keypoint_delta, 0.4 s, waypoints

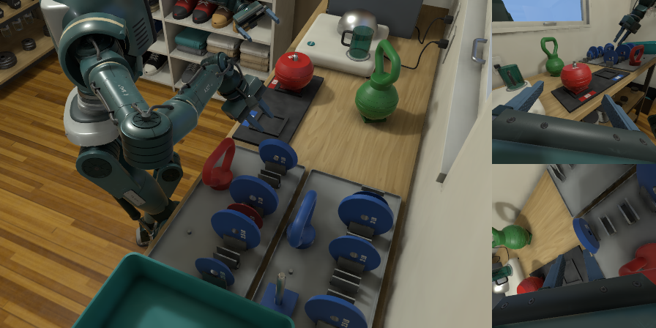R 47 701 824, 54 83 10, -58 46 -67, 34. L 61 739 1376, 51 9 -86, -82 35 -45, 110. Base. Camera 1712, 0 72 69, 100 0 0

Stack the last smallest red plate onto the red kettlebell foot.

R464493374458538472467505452 L500500500
